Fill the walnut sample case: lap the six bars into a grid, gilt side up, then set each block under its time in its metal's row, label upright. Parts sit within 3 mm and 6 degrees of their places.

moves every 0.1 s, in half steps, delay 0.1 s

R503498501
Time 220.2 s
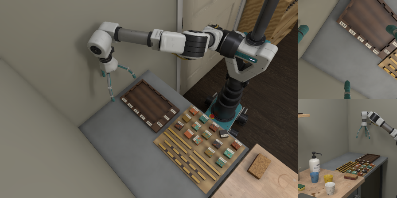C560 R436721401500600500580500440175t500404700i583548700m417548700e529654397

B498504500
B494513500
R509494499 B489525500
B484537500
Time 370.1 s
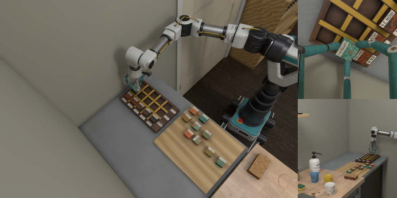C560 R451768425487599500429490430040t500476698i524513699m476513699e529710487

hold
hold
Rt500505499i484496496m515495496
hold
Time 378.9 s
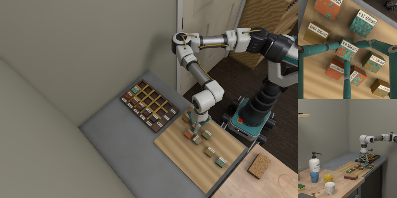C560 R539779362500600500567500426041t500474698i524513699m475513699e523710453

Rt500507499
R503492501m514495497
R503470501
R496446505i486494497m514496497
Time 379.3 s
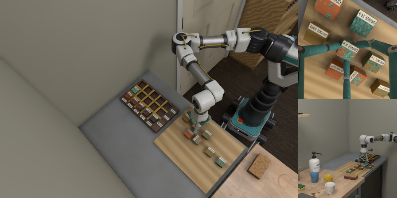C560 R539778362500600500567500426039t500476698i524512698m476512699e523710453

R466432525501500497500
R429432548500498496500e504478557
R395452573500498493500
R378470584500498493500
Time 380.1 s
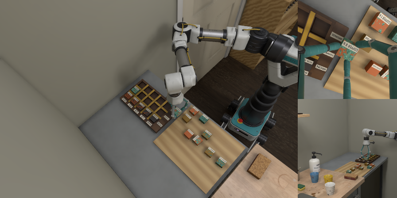C560 R509766382507600499568495426039t500476698i524513699m476513699e525708470

R368498590501498494500
R368496590500500496500
R368496590500500496500t500505499i485496496m515496496
R370498589500500496500
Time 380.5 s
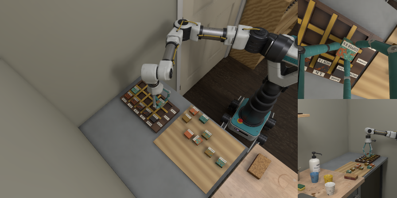C560 R486766398511599499568492427039t500476698i524513699m476513699e526708476

R377500587502498496500
R386504578501498497500t500504499i484496496e490492459
R412512562
R438516545500500500500m515497496
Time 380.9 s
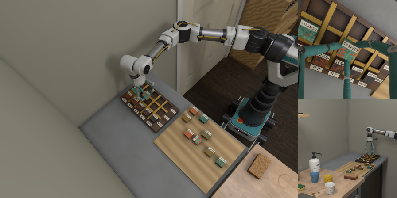C560 R465767412515599499568489427039t500476698i524513699m476513699e525708473

R469514525i485496496
hold
R499500503
hold
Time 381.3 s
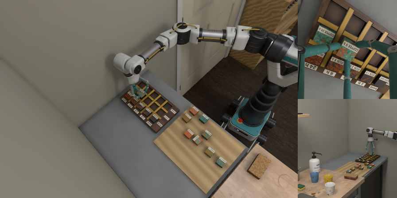C560 R459770417515599499568489427039t500476698i524513699m476513699e525708470

Rm516496496
Rt500503499
R503502501
R501514502i484497496m515497496
R501522502
R503520501499502498500
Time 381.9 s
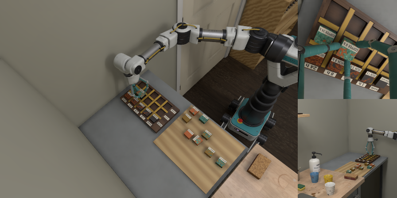C560 R459771417515599499568489427039t500476698i524513699m476513699e525708470

R500512500
R496506500
R496504500501500502500m516497496
hold
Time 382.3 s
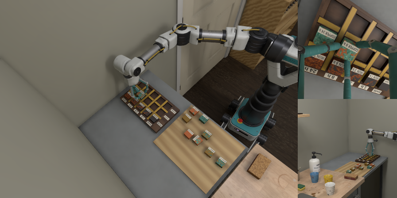C560 R458774417516599499567488427039t500477698i524514699m476513699e525709469

R506504501501498509500t500502500
R513508501501498516500
R516512502500500522500m516496496
R516512502500500522500
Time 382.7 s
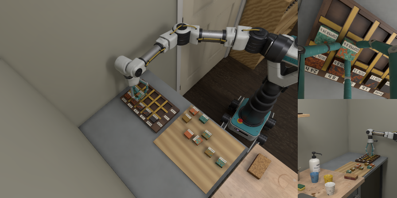C560 R458775417512599500568492427040t500477698i524514699m477514699e525710472

R514508500499500517500m515497496
hold
hold
R504498500
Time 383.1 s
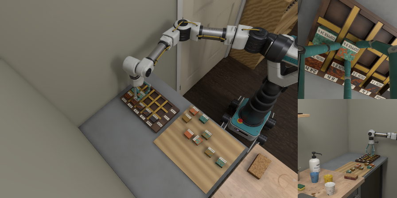C560 R459777417501600500569499427040t500477698i524514699m476514699e527711480

hold
Ri484497496
Rt500501499i487498497m512497497
Rt500501500i496499499m504499499
Rt500499500i501500500m499500500
Rt500499500i501501500m499501500
Rt500498500i501501500m499501500
Rt500497500i502501500m499502500
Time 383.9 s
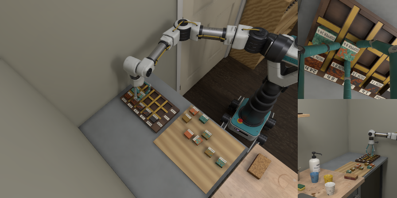C560 R459778417501600500569499427043t500475698i526515699m474515699e527711480

Rt500497500i502502500m498502500
Rm498502500
Rt500498500i499500500
R506496498i499499500
R511490495500498500500t500498501m499500500
R517470489500494500500t500498501
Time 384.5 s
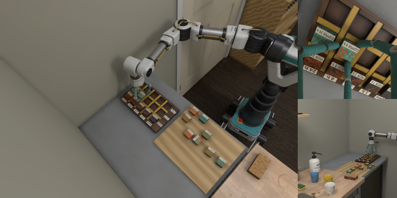C560 R459778417501600500569499427047t500473698i527516699m473517699e527711480

R528450477500486500500t500498500i501500500
R557448449498468501500t500498500m500499500
R590458418500452500500i501501500
R614476397500440500500t500498501m500500501e495494477
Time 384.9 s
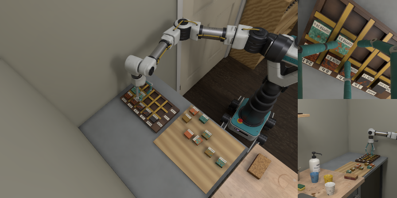C560 R463772413501600499574499433050t500470699i527515699m472516699e527710480

R625486388500436500500e492492469
R628494386500434500500
R628496386499434498500
R627496384499434498500
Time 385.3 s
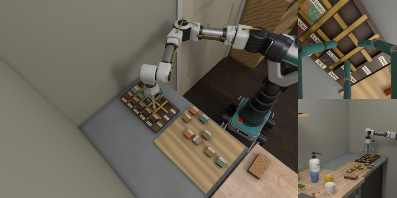C560 R483769394500600500593500464052t500468699i528516699m472516700e526709475

R628496386499434498500
R628498386500434500500e490494423
R628498386500434500500e493492412
R628498386500434500500e496494405
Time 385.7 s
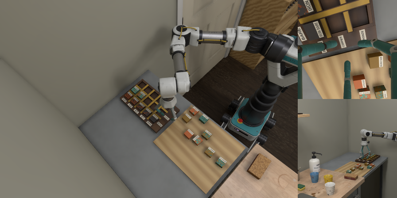C560 R504769374500600500600500502052t500468699i528516699m472516700e524708463

R627496387499436498500e500494397
R622498390499438498500e505496397
R613496398499442498500e509496404
R596498416498452501500
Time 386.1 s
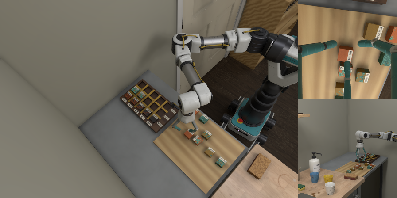C560 R525769355500600501592500540052t500468699i528516699m472516700e523707446

R574498438498462501500
R545498463
R522498483499490498500
hold
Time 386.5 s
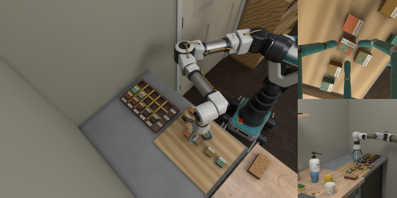C560 R538769342500600500580500561052t500468699i528516699m472516700e525706433

hold
R503498501500500500500
hold
R501508502t500498500i502501501m498501500
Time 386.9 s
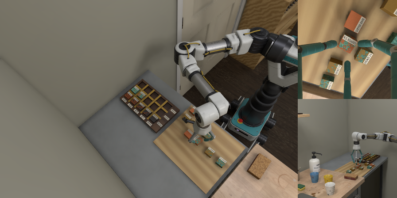C560 R539769342500600500579500562052t500468699i528516699m472516700e525706432

R499530503
R499542503
R501542502
R503532501
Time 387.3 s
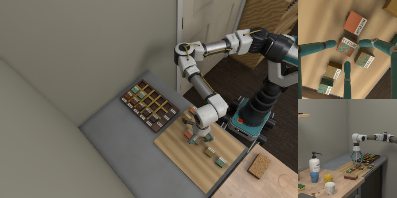C560 R538774342500600500579500562055t500466699i529517700m470517700e525708433

R503524501
R503514501
hold
hold
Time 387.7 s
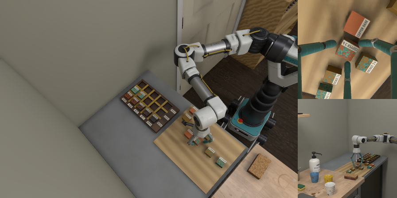C560 R538778342500600500579500562055t500466699i529517700m470517700e525711433

hold
Rt500503500i497498500m503498500
Rt500508500i492495500m508496500
Rt500502500i497498499m503498499
Rt500506499i491495498m508495498
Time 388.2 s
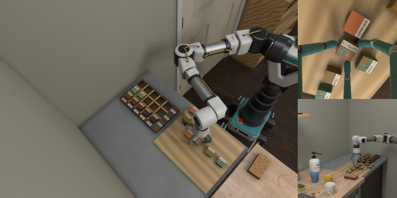C560 R538779342500600500579500562048t500470699i526515700m474515700e525711433

Rt500509497i487493496m513493496
Rt500511497i485492496m514492496
R503492501t500508498m514493496
R503470501t500505499i485494496m514495496
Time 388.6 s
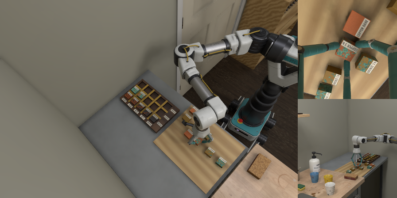C560 R538779342500600500579500562039t500476698i524512699m476512699e525711433

R498446504500502500500i485495496m515496497
R471432528499520498500e495472529
R438432559501542497500e491472563
R408452586501560494500i484496496m515496496e489482586
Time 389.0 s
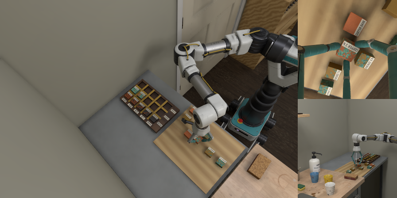C560 R537772343500600500580500559038t500477698i524511699m476512699e525708434

R393472600503566493500e491494596
R387488605503570493500m516497496e495500599
R386494607503570493500
R384496608506570494500i484496496
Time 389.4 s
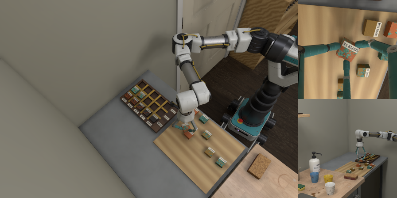C560 R520766359504600500596496526038t500477698i524512699m476512699e523706450

R384496608506568494500i485497496
R384496608506568494500t500503500m515497496
R386496607506570494500i484497496m516497496
R386496607508570495500e507500543
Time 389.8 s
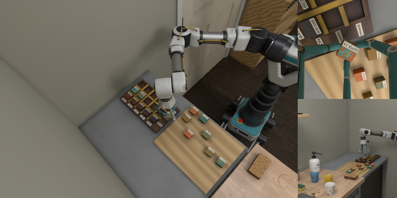C560 R500766377509600500599491486038t500477698i524512699m476512699e524707464

R386498607508568495500e503498527
R392500601508566495500m515498496e503498519
R402504595508560495500i484497496
R424512573508548497500t500502499m516497496
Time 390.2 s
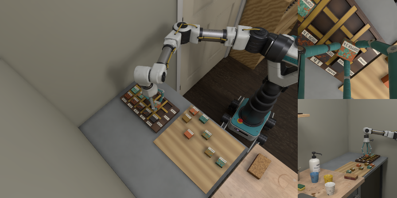C560 R480766395513599499584489447038t500477698i524512699m476513699e525707470

R446518552506534498500
R472514530504520500500i484497496
R490508514m516497496
hold
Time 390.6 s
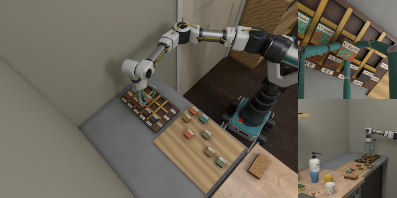C560 R469769406516599499569489429039t500477698i524513699m476513699e525708471

Rt500501500i484498496
Rm517498496
hold
hold
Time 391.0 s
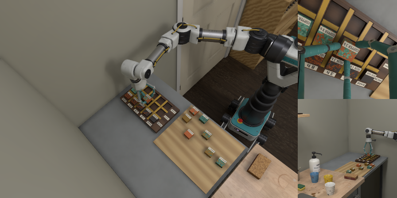C560 R469770406515599500568489428039t500477698i524513699m476513699e525708470

Ri483498496
R504494499t500501500
hold
hold
hold
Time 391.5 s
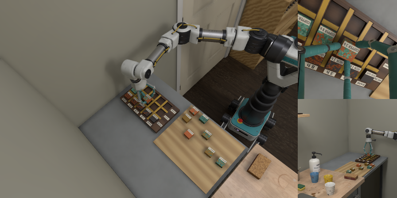C560 R469769406515599500568489428039t500477698i524513699m476513699e525708470

R501508502497502499500
R499520503
R499524506
R500518504499502498500
R497508502
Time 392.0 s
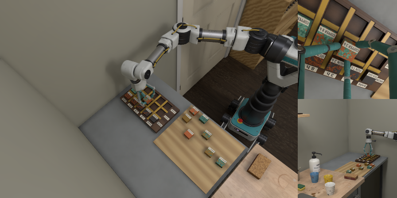C560 R468772406516599499568488427039t500477698i524513699m476513699e525709471

R496504500
R496502500499500503500
R503504501500500504500
R510506501500500512500
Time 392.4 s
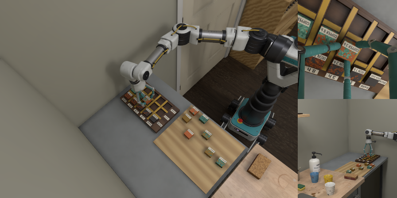C560 R467774407516599498567488427039t500477698i524513699m476513699e525710470

R514510500500500519500
R516510502500498522500
R516508502500498522500
R512506500
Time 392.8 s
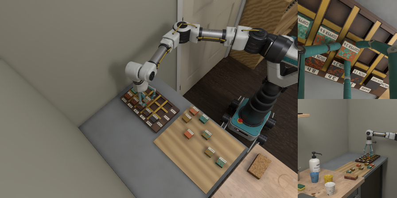C560 R468776407507600499568494427039t500477698i524513699m476513699e526711476

hold
hold
hold
hold
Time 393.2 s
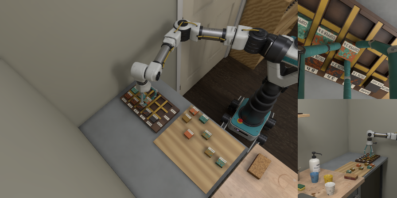C560 R469777406501600499569498427039t500477698i524513699m476513699e527711479

Rt501500500i487498497m512498497
Ri496499499m504499499
Ri501500500m499500500
Rt500499500i501501500m499501500
Rt500497500i501501500m499501500
Rt500497500i502502500m499502500
Rt500496500i503502500m498502500
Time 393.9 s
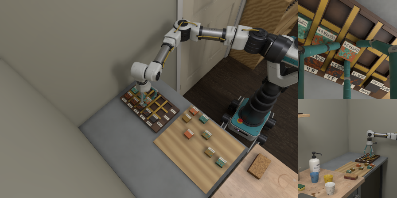C560 R469777407502600499569498427044t500475698i526514699m474514699e527711479

Ri502501500
Rm499500500
hold
Rt500498500
R506496498t500497500
R511490495
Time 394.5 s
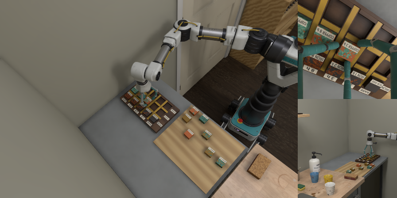C560 R469777406502600499569498427048t500473698i528515699m473516699e527711479

R519472492t500497501
R530454490t500499501
R566450481500502500500t500499501e504488509
R605458470i500501500m500501500e507488522
